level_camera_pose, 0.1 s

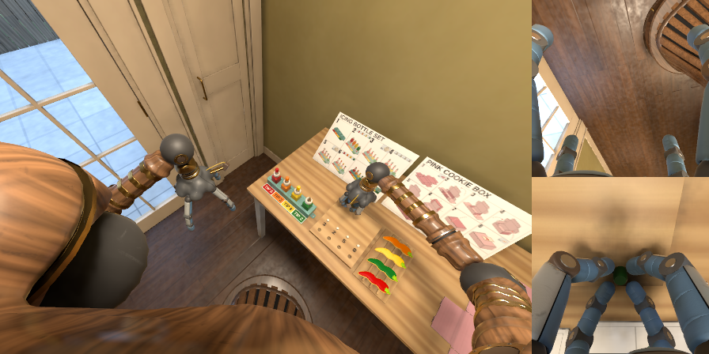R 430 898 435, 0 100 0, 3 0 100, 28, tips 0 -24 179, 24 0 179, 0 24 178, -24 0 179. L -230 665 342, 0 100 -1, 96 0 -29, 195, tips 0 110 179, 110 0 179, 0 -110 179, -110 0 179. Base. Camera 933, 0 83 56, 100 0 0
R607725359500600500503500600028t500500500i500500500m500500500r500500500 L443666336500600499596500471195t500500500i500500500m500500500r500500500 B500500500

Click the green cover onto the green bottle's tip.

R607725359500600500503500600020t500505500i496500500m500496500r505500500 L443666336500600500596500471195
